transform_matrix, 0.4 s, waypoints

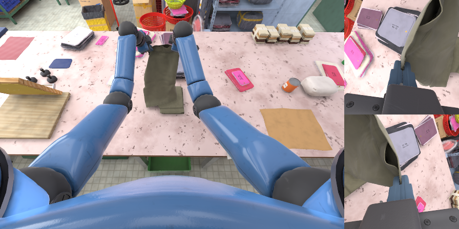R 810 -21 498, 65 9 -75, 74 -26 61, 3. L 826 127 478, 59 -26 -77, -81 -26 -53, 5. Base. Head 0 60. Camera 98 0 990, 50 0 -87, 0 -100 0
right matrix: 0.140 0.744 0.653 0.810 0.960 -0.262 0.094 -0.021 0.241 0.614 -0.751 0.498; gripper: 0.003
left matrix: 0.065 -0.807 0.587 0.826 -0.929 -0.264 -0.260 0.127 0.365 -0.529 -0.766 0.478; gripper: 0.005
base: 0.000 0.000 0.000
head: 0.000 1.050

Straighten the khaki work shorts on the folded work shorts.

right matrix: 0.165 0.734 0.659 0.813 0.956 -0.284 0.077 -0.026 0.244 0.617 -0.749 0.501; gripper: 0.000
left matrix: 0.038 -0.811 0.583 0.834 -0.933 -0.238 -0.270 0.122 0.358 -0.534 -0.766 0.482; gripper: 0.000
head: -0.002 1.050
